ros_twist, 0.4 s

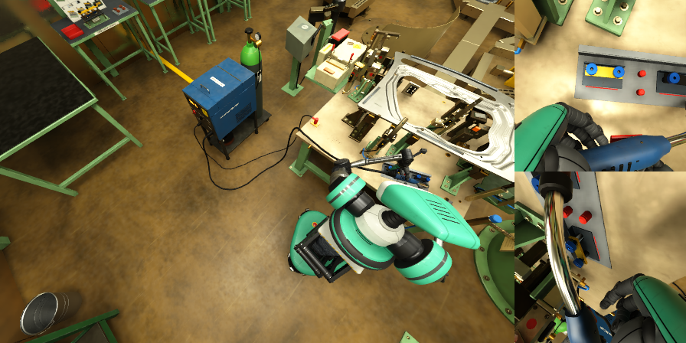R 569 -51 828, 14 90 41, 13 39 -91, 47, tips 15 4 124, 15 89 125, 6 44 74, -10 40 66, -22 39 60. L 551 12 858, -7 -79 -61, -41 -54 74, 27, tips 16 -28 124, 21 -71 125, 4 -69 126, -13 -66 122, -28 -65 109. Base. Camera -418 234 1976, 23 34 -91, 77 -64 -4

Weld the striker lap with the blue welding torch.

right_twist: {linear: {x: 0.008, y: -0.015, z: -0.026}, angular: {x: 0.04, y: 0.05, z: 0.03}}
right_gripper: {position: 0.047}
right_thumb: {thumb_x: 0.000, thumb_y: 0.000, thumb_z: 0.000}
right_index: {index_x: 0.000, index_y: 0.000, index_z: 0.000}
right_middle: {middle_x: 0.000, middle_y: 0.000, middle_z: 0.000}
right_ring: {ring_x: 0.000, ring_y: 0.000, ring_z: 0.000}
right_little: {little_x: 0.000, little_y: 0.000, little_z: 0.000}
left_twist: {linear: {x: 0.003, y: -0.014, z: -0.020}, angular: {x: 0.00, y: 0.00, z: 0.00}}
left_gripper: {position: 0.013}
left_thumb: {thumb_x: -0.004, thumb_y: 0.000, thumb_z: 0.000}
left_index: {index_x: 0.000, index_y: 0.000, index_z: 0.000}
left_middle: {middle_x: 0.000, middle_y: 0.000, middle_z: 0.000}
left_ring: {ring_x: 0.000, ring_y: 0.000, ring_z: 0.000}
left_little: {little_x: 0.000, little_y: 0.000, little_z: 0.000}
cmd_vel: {linear: {x: 0.000, y: 0.000}, angular: {z: 0.000}}
